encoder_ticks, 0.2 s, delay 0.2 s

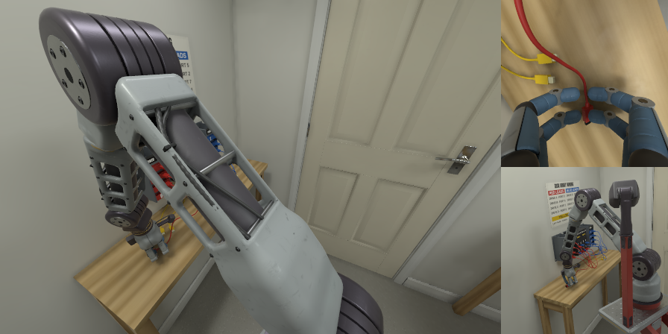R joints -18 39 115 -33 19 -129, 801 122 834, 20 -12 -97, -98 2 -21, 10, tips 18 -13 130, 18 13 130, -18 13 130, -18 -13 131. Torso joints 419. Base. Camera 276 132 1414, 65 -56 -51, -65 -76 0
1844,2495,3362,1672,2264,576,10,18,-13,130,18,13,130,-18,13,130,-18,-13,131,419,0,0,2048

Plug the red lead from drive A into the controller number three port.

1846,2500,3350,1682,2269,564,10,18,-13,130,18,13,130,-18,13,131,-18,-14,131,419,0,0,2048
